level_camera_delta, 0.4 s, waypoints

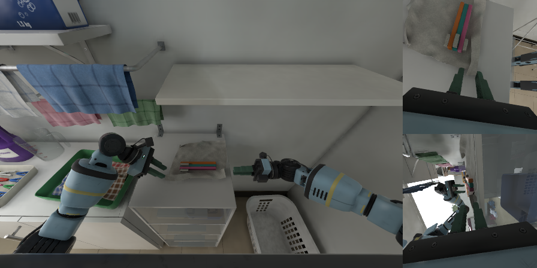R 145 493 304, -99 11 4, 11 99 11, 16. L -157 478 292, 61 79 1, 0 0 -100, 26. Base. Head 0 43. Camera 1398, 0 68 73, 100 0 0

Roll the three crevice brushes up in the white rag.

R483500508503500501500 L505512500500501504499 B500500500 E499500
